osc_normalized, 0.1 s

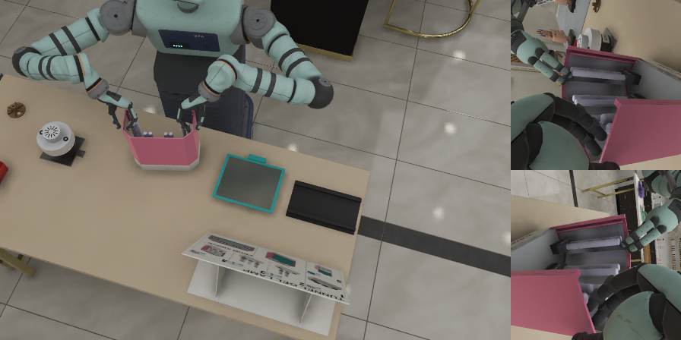R 491 -144 206, 52 4 -86, -7 100 1, 19, tips 12 24 104, 20 58 105, 5 54 105. L 477 56 210, 51 3 -86, -6 100 1, 19, tips 13 -25 104, 19 -60 104, 5 -53 105. Base. Camera 1195 269 1406, -44 -1 -90, -8 100 2

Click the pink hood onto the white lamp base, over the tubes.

[-0.024, -0.003, 0.063, 0.000, 0.000, 0.000, 0.53, 0.000, 0.000, 0.000, 0.007, -0.007, 0.000, 0.000, 0.000, 0.000, -0.033, 0.036, 0.058, -0.001, -0.009, -0.014, 0.58, 0.000, 0.000, 0.000, 0.004, 0.017, 0.002, 0.000, -0.006, -0.001, 0.000, 0.000, 0.000]
